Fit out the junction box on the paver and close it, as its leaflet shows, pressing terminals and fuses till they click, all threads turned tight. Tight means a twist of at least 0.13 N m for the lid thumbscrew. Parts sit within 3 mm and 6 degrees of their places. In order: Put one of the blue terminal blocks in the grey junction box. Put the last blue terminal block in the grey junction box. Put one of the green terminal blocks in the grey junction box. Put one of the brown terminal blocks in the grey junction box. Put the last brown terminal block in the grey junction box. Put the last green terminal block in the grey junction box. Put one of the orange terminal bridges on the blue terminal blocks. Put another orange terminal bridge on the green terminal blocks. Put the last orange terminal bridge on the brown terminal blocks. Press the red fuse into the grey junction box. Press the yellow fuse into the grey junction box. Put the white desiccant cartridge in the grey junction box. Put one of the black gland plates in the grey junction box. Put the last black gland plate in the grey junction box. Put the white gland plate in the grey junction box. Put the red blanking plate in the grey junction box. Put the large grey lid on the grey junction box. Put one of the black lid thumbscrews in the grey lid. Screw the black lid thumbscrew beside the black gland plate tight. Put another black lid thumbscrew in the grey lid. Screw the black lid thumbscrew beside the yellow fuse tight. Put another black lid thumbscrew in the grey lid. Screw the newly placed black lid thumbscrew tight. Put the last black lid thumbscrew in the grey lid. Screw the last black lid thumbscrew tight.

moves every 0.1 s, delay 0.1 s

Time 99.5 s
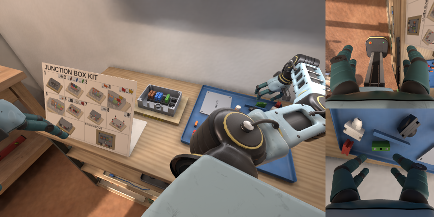C544 R627618399501594534400500505054t519465631i519535631m481535631r481465631e587565314 L428570293500600500551500586112t519566631i519434631m481434631r481566631e410526219 E441545

hold
hold
hold
R499499499
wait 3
R499505498500501500500
R498510497501502500500e499511497
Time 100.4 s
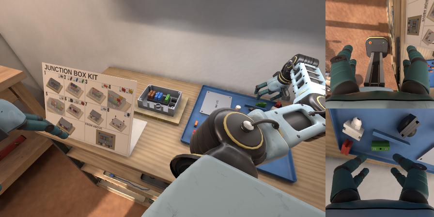C544 R627618399502594534400500505054t519465631i519535631m481535631r481465631e587565314 L428570293500600500551500586112t519566631i519434631m481434631r481566631e410526219 E441545

R498515497e499511497
R498516497e498512497
R499515497500501500500
R500512498
